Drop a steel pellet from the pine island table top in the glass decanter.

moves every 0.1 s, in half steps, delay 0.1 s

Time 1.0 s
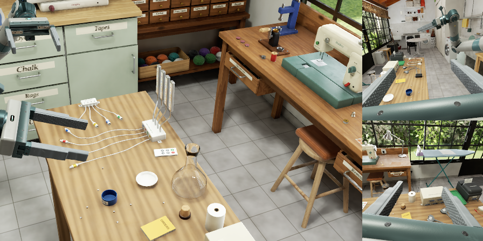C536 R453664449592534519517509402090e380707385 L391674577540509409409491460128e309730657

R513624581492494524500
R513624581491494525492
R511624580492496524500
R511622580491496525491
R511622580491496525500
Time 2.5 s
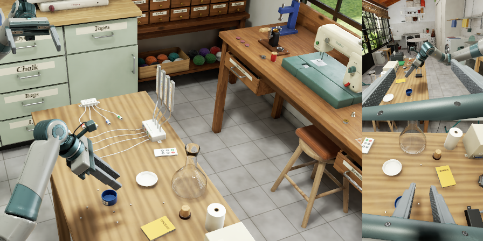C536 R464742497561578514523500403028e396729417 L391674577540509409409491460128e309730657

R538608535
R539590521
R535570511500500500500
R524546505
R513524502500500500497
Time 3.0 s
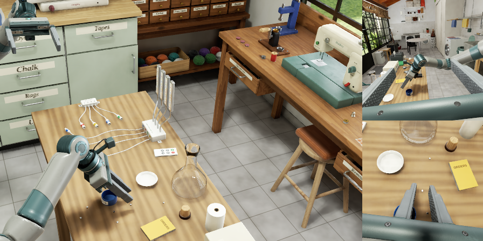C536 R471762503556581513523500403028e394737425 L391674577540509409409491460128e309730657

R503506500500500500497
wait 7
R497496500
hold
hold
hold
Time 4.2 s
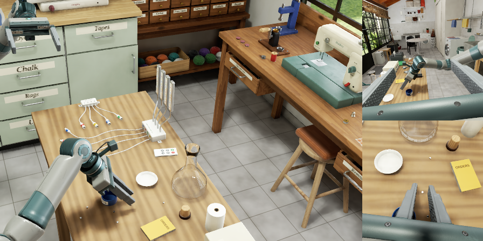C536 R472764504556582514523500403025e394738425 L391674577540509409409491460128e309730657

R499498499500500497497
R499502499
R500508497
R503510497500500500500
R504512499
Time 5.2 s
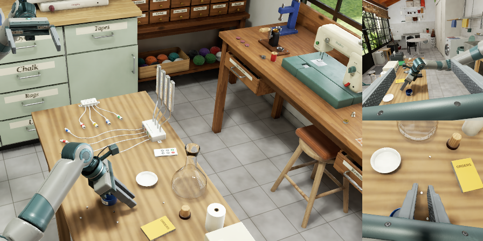C536 R474768503557581513523500403022e393739425 L391674577540509409409491460128e309730657

R501514501
R501512501
R501512501
R497498500
hold
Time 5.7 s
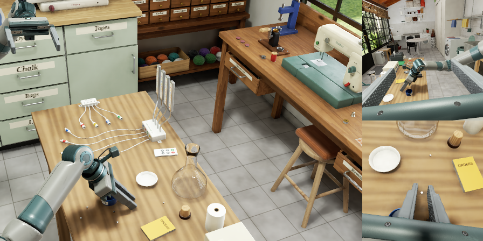C536 R474769503557581514523500403022e392740425 L390674577540509409409491460128e309730657

hold
hold
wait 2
R500498500
R500498500500500500478
hold
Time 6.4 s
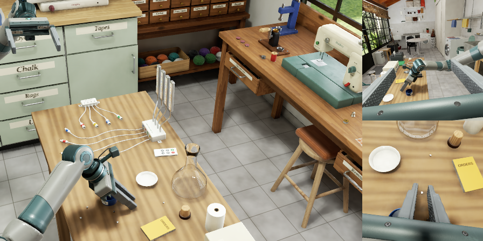C536 R474769503557581514523500403022e392740425 L391674577540509409409491460128e309730657

hold
hold
R499494501
R500474500
R503446503
R515414508
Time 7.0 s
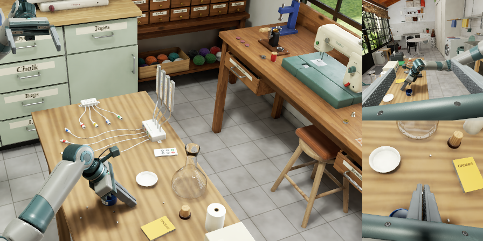C536 R474769504557581513523500403004e393739426 L391674577540509409409491460128e309730657

R528394515501498499500
R542382521500498497500
R546380526500496497500
R549380526502498496500
R553382527502498496500
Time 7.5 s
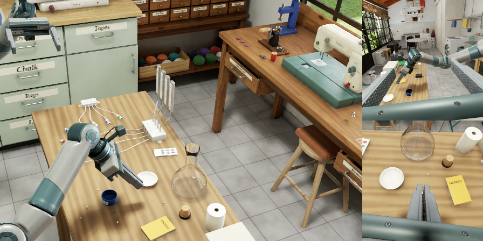C536 R480749507558580514524500403004e402731431 L391674577540509409409491460128e309730657

R558384530502498496500
R565390535500496494500e555424556
R576402541e553416554
R586416543502496493500
R588434544
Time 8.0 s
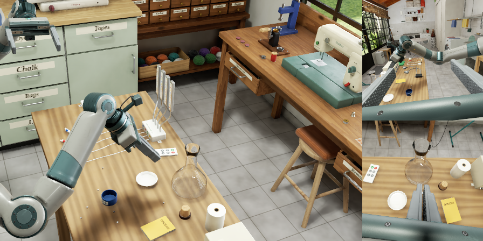C536 R493726513559579516526500403004e413717442 L391674577540509409409491460128e309730657

R583450543503498494500
R568464535
R553474527502498496500
R531484515
hold
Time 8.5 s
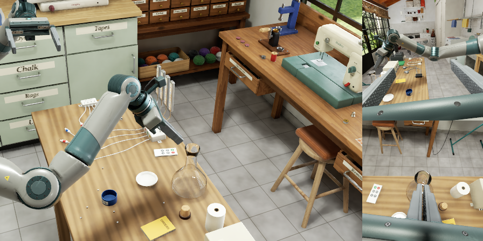C536 R509716522561578518528500404004e420705454 L391674578540509409409491460128e309730657

hold
hold
hold
R518508505
R536516510
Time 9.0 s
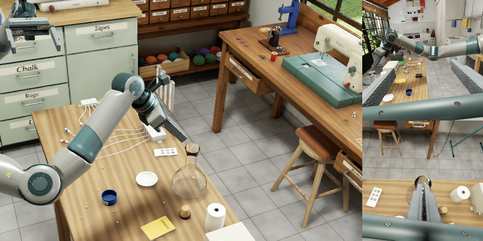C536 R511715522561577518528500404004e420704455 L391674577540509409409491460128e309730657

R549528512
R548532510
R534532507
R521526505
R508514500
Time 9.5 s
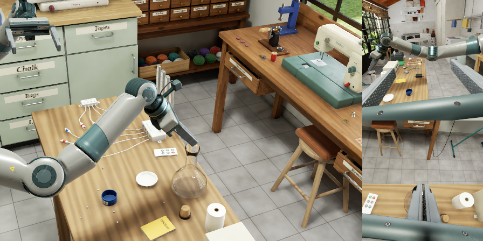C536 R520721525561577518528500404004e421703460 L391674578540509409409491460128e309730657

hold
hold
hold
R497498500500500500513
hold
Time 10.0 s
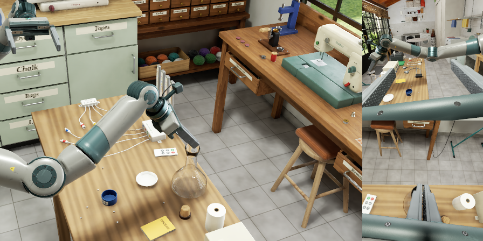C536 R521723525561577518528500404007e421704461 L391674577540509409409491460128e309730657

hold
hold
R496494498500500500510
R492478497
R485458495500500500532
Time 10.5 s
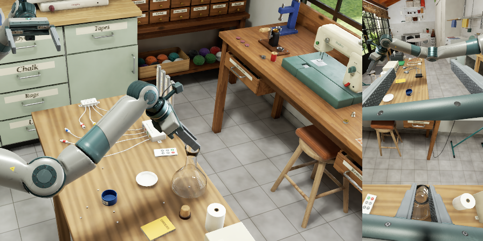C536 R521723525561577518528500404027e421704461 L391674577540509409409491460128e309730657

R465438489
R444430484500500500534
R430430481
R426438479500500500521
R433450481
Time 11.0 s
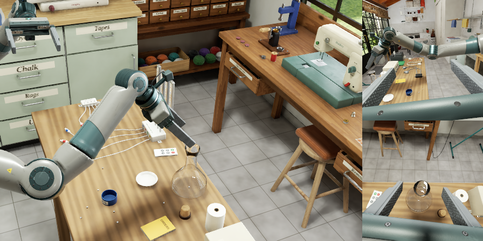C536 R512711522562577518528500404105e421701456 L391674577540509409409491460128e309730657

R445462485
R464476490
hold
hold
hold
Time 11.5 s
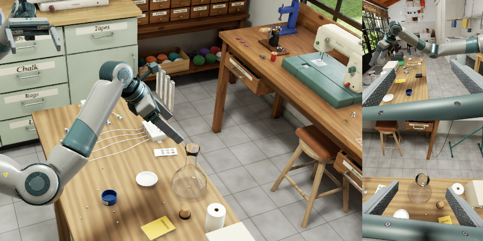C536 R504705520561577518528500404110e420701451 L391674577540509409409491460128e309730657

hold
hold
hold
hold
hold
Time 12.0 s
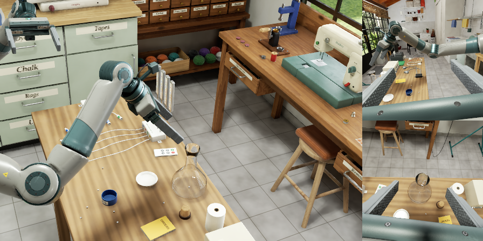C536 R504705520561577518528500404110e421700451 L391674577540509409409491460128e309730657

hold
hold
hold
hold
hold
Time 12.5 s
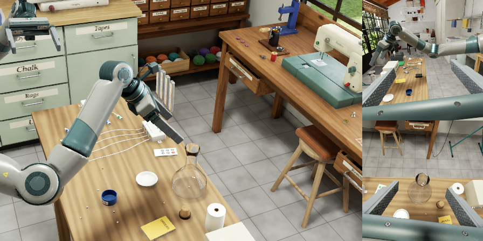C536 R504705520561577518528500404110e421700451 L391674577540509409409491460128e309730657

done
